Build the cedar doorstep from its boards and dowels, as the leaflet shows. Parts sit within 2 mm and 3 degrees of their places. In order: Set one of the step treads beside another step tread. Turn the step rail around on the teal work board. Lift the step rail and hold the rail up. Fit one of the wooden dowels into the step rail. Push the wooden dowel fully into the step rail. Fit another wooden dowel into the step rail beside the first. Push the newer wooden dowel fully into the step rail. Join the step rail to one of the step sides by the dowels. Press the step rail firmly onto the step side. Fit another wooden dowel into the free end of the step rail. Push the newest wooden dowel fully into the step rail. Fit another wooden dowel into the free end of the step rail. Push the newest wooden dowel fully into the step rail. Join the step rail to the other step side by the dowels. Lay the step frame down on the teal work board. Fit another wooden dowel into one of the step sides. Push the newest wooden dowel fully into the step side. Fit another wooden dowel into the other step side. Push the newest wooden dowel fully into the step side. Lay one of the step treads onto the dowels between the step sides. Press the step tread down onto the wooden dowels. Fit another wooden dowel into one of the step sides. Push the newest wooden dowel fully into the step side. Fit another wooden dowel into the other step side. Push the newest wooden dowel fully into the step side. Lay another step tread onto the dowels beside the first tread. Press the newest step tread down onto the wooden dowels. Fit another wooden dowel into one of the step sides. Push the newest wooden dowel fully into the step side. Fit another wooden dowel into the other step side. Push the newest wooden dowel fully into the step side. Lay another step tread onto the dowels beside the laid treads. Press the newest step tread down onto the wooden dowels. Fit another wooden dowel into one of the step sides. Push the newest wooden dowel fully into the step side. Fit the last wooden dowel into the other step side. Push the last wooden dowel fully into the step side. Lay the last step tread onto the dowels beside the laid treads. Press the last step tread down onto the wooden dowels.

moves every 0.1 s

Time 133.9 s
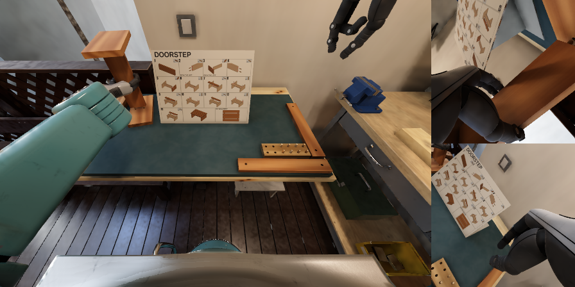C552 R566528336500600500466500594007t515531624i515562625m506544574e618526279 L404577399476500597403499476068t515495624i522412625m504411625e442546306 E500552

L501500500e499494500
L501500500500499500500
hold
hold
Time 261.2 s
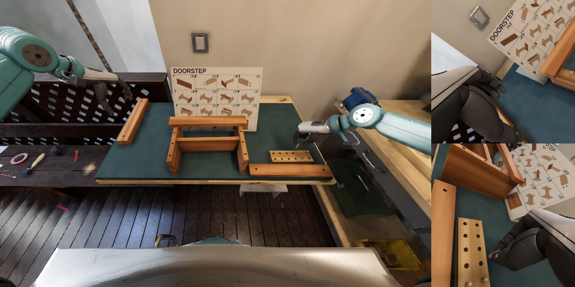C552 R586615343500600500423500564000t515537624i516555626m506544564e628551263 L417576355500600500468500405072t515497624i521410625m504410625e379553273 E500552

R476454506
R470453508
R466457510
R459470511
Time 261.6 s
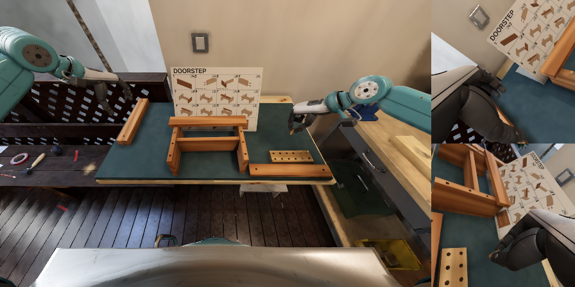C552 R573596347500600500423500564000t515537624i516555626m506544564e626546268 L417576355500600500468500405072t515497624i521410625m504410625e379553273 E500552

R452483512e483496528
R447496514e478500531
R443504515e473503533
R443508515e469505533
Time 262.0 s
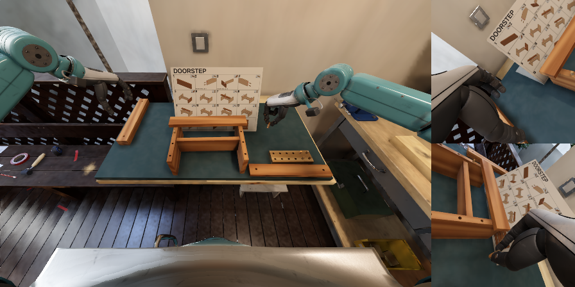C552 R550595352500600499423500564000t515537624i516555626m506544564e617546282 L417576355500600500468500405072t515497624i521410625m504410625e379553273 E500552

R445508514e467505531
R454508512
R465509509
R478511506
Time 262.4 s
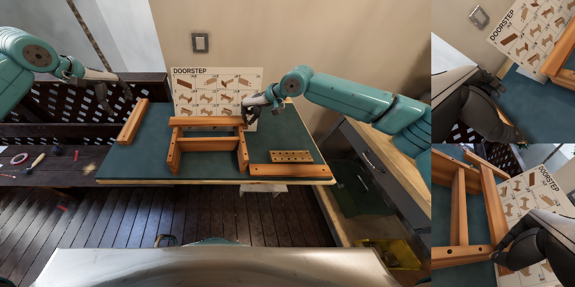C552 R532599357500600499423500564000t515537624i516555626m506544564e604548293 L417576355500600500468500405072t515497624i521410625m504410625e379553272 E500552

R487512503
R494509501
hold
hold
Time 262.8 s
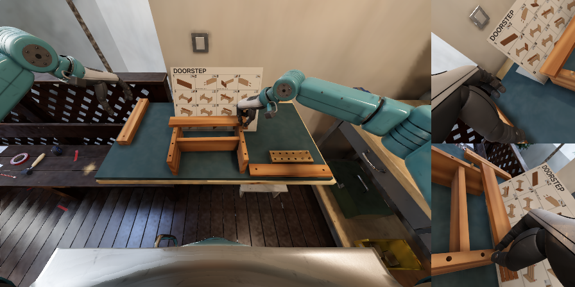C552 R529601358500600500423500564000t515537624i516555626m506544564e601550294 L417576355500600500468500405072t515497624i521410625m504410625e379553273 E500552

hold
hold
R499501497
R497502494
R496502493
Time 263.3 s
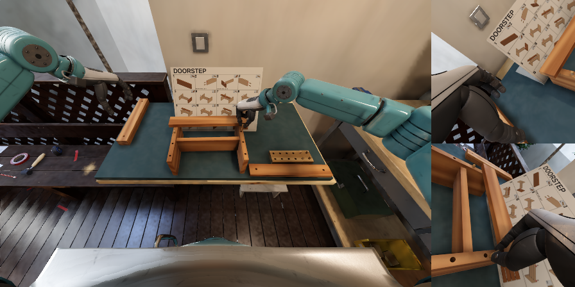C552 R529602357499600500423500564000t515537624i516555626m506544564e601551294 L417576355500600500468500405072t515497624i521410625m504410625e379553272 E500552

R497502494
R498503498
R499504500
R500504501
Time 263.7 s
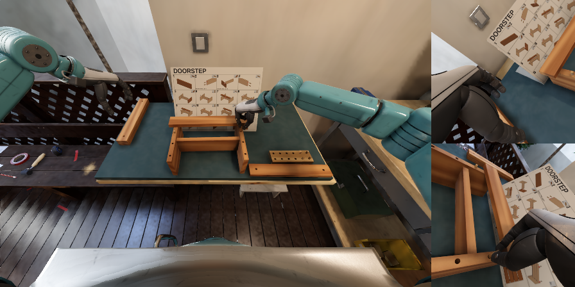C552 R528603355500600500423500564000t515537624i516555626m506544564e602551294 L417576355500600500468500405072t515497624i521410625m504410625e379553272 E500552

R500503501
R500502501
hold
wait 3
R500501500
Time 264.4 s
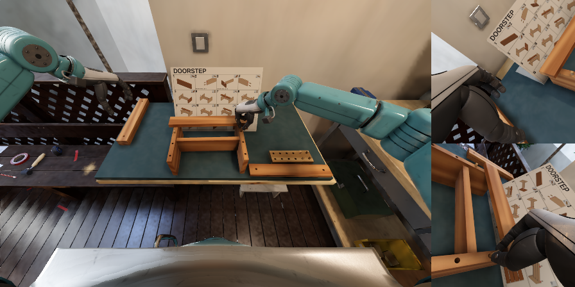C552 R528604356499600500423500564000t515537624i516555626m506544564e601552294 L417576355500600500468500405072t515497624i521410625m504410625e379553273 E500552

hold
R500502499
Rt500506498i501494498m500501500
R501502500t500502499i500498499m500501500
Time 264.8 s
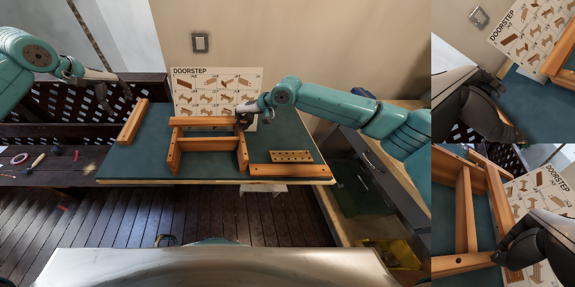C552 R528604355499600500423499564000t515537624i516555626m506544564e601552294 L417576355500600500468500405072t515497624i521410625m504410625e379553273 E500552

Rt500499500i500501500m500499500
Rt500499500i500501500m500499500
Rt500498500i500502500
Rt500497500i500502500
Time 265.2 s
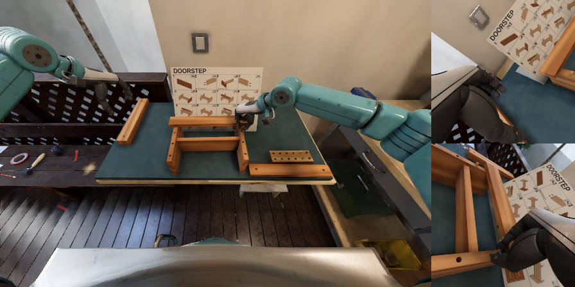C552 R528605355499600500423500564000t515535624i516557626m507544564e601552294 L417576355500600500468500405072t515497624i521410625m504410625e379553273 E500552

Rt500495500i499506500m500500501
Rt500497500m500500505
Rm500500504
Ri500501500
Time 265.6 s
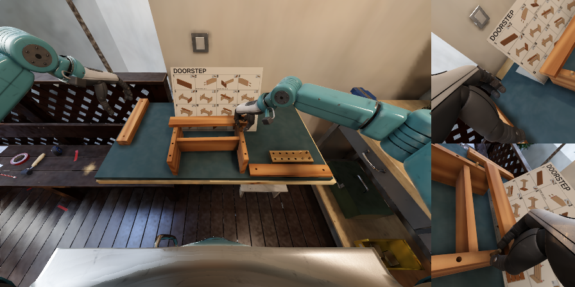C552 R528605355500600500423500564007t515532624i515563626m507544568e601552294 L417576355500600500468500405072t515497624i521410625m504410625e379553272 E500552

Rm500498504
hold
Rm500499504
R500499500
R500498500
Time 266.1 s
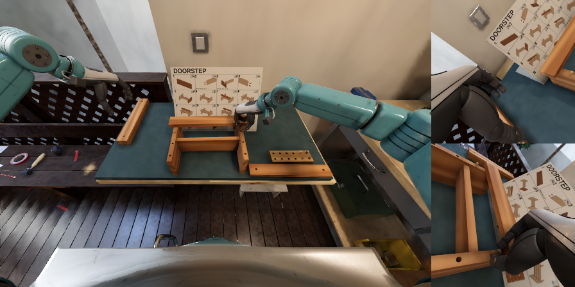C552 R528605355499600500423500564006t515531624i515563626m507542572e601552294 L417576355500600500468500405072t515497624i521410625m504410625e379553273 E500552

R500493499m500501501
R502488498
R506491495m500501501
R510497492
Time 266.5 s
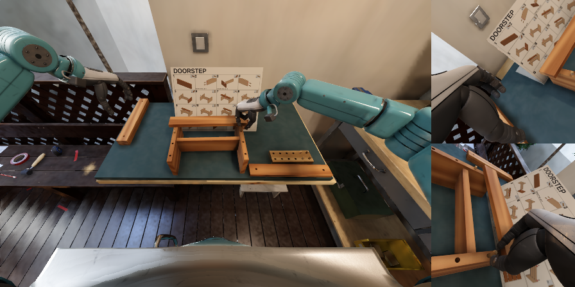C552 R529601354499600500423500564006t515531624i515563626m507543573e603550293 L417576355500600500468500405072t515497624i521410625m504410625e379553272 E500552

R509503493
R505507496
R503512498i500498499
R502515499
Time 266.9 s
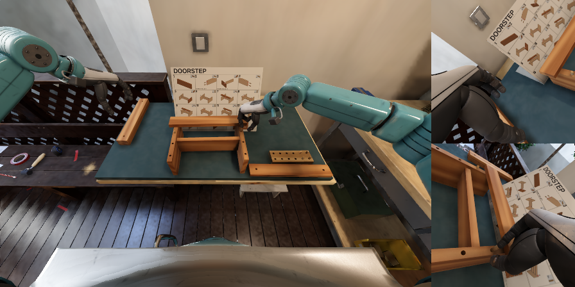C551 R531602353499600501423498564008t515531624i515564626m507543574e606551291 L417576355500600500468500405072t515497624i521410625m504410625e379553273 E500552

R502517499i500497499e499503500
R503519499i500497499
R503521498
R504524497i500498500
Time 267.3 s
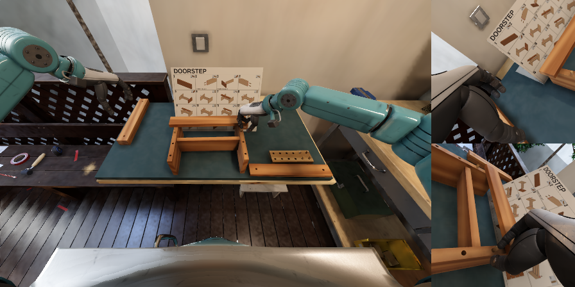C551 R531604354497600502423496564006t515531624i515562624m507543574e606552291 L417576355500600500468500405072t515497624i521410625m504410625e379553273 E500552

R504526497
R505527496
R505526496i500500501
Ri499501502
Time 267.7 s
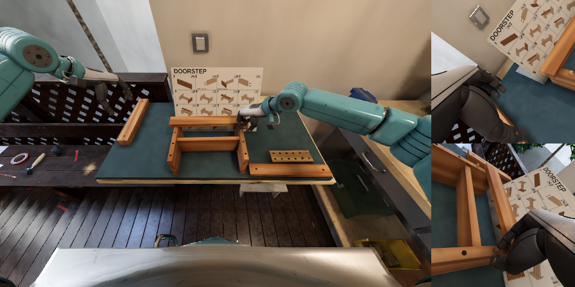C551 R530606354496600504424495564006t515531624i516560624m507543574e606553291 L418576355500600500468500405072t515497624i521410625m504410625e379553273 E500552

Ri499502502
R506524495496500496500
Ri499504502
hold
R506525496i499504502
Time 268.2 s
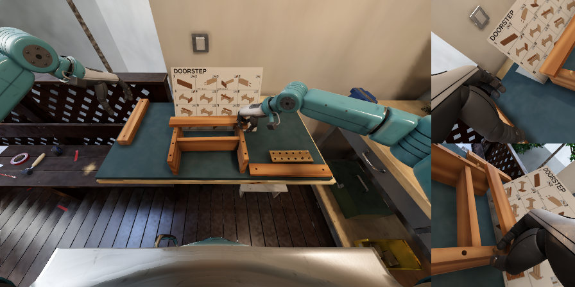C551 R530606354497600504423495564005t515531624i516560625m507543574e606553291 L417576355500600500468500405072t515497624i521410625m504410625e379553273 E500552

R505527496i499505502
R505529496
Ri499506502
R506528495i499507503
Ri498508503
hold
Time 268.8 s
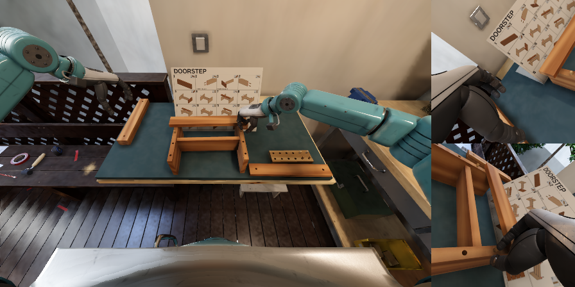C551 R530606354496600504423494564005t515531624i516559625m507543574e606553291 L417576355500600500468500405072t515497624i521410625m504410625e379553273 E500552

Ri498509502
Ri498510502
R506526496
R505518496i498510502
R505507496i498510502
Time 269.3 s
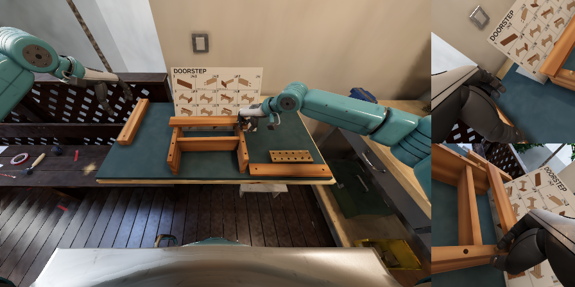C551 R531606354497600503423496564006t515531624i515562626m507543574e606553291 L417576355500600500468500405072t515497624i521410625m504410625e379553273 E500552

R504490498
R502475499
R500469500i500499499
R500477499i501494498
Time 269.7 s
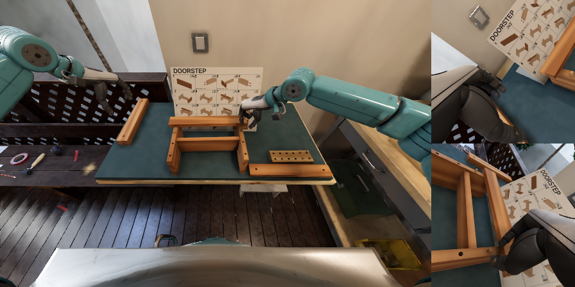C551 R532596352500600501423499564009t515531624i514568627m507543574e606549291 L417576355500600500468500405072t515497624i521410625m504410625e379553273 E500552

R500488501i501494498
Ri501496499
hold
Ri500499500
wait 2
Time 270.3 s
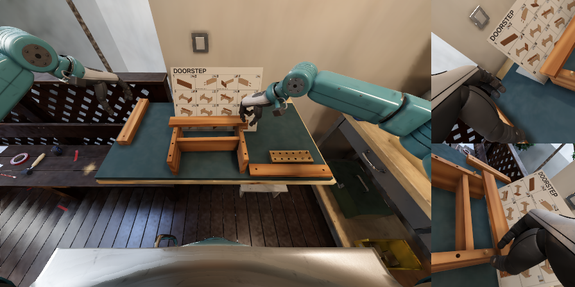C552 R532594352500600500423500564007t515531624i515563625m507543574e606547291 L417576355500600500468500405072t515497624i521410625m504410625e379553273 E500552

hold
hold
R500501499
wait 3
Rt500499500i500502500m499500501
Rt500490502i500513502m499501509
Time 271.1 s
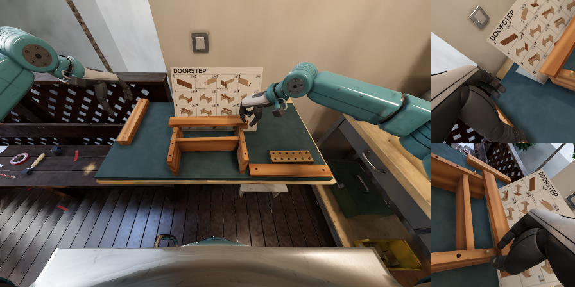C552 R532595352500600500423500564007t515531624i515563625m507543574e606548291 L417576355500600500468500405072t515497624i521410625m504410625e379553273 E500552

Rt500474502i502528502m498513534
Rt500464500i503533500m498544548
Rt500466497i502528497m498558539
Ri504518496m500544518
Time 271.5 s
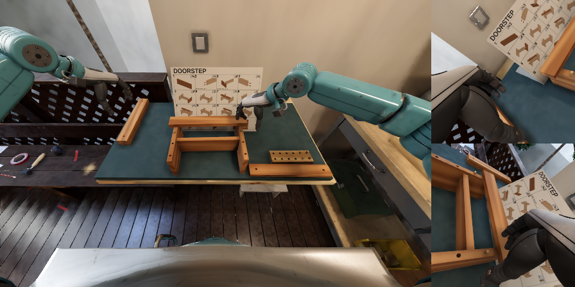C552 R532595352500600500423500564062t515503626i517593627m504567617e606548291 L417576355500600500468500405072t515497624i521410625m504410625e379553273 E500552

Rm500524502
Ri503504499m500511500
hold
R502500499500501500500t500502501i501492502m500495500
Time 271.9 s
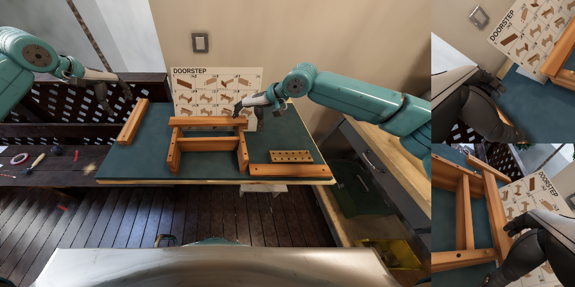C552 R532595352500600500423500564096t515488623i521606624m504605626e606548291 L417576355500600500468500405072t515497624i521410625m504410625e379553273 E500552

R510500495500505500500t500508501i500486501m500489499e510495493
R520500488500510500500t500511501i500485501m500489500
R533500481500516500500t500513501i500489500m500489500
R543501475500522500500i500495500m500489500
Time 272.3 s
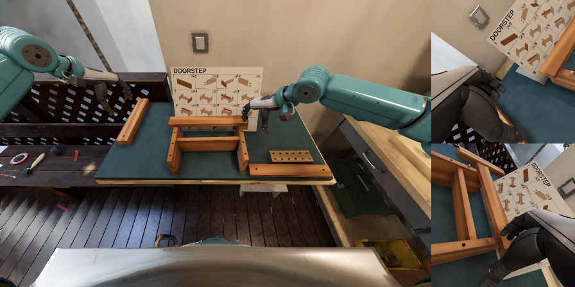C552 R540595347500600500433500575078t515498625i521590625m504593625e614546285 L417576355500600500468500405072t515497624i521410625m504410625e379553272 E500552

R549500470500526500500i500495500m500495500
R553500468499528500500t500503498i500496500m500496500
R554500468499528500500t500500499i500499500m500499500
R553502469499528500500t500501500i500497500m500496500
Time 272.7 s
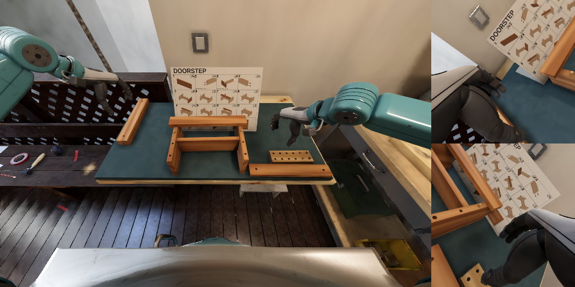C552 R562595334500600500468500595066t515505625i521585625m504586625e628544266 L417576355500600500468500405072t515497624i521410625m504410625e379553273 E500552

R549508471499525500500t500501500i500499500m500499500
R543518475499521500500
R533533481499514500500t500506500i500498500m500499500
R523544486500508499500t500502500i500501500m500501500
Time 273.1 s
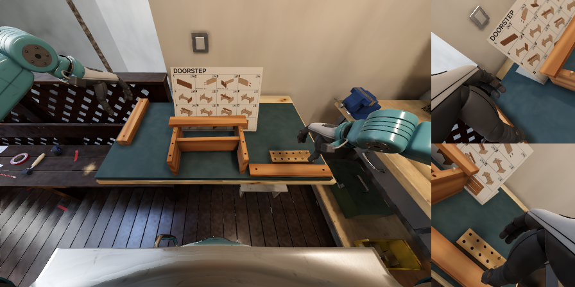C551 R579600324499600500497500600064t515506625i521584625m504584625e634543249 L417576355500600500468500405072t515497624i521410625m504410625e379553273 E500552

R516548491i500499500m500499500
R510546494500501500500t500501500i500501500m500501500
R506535496
R504523497
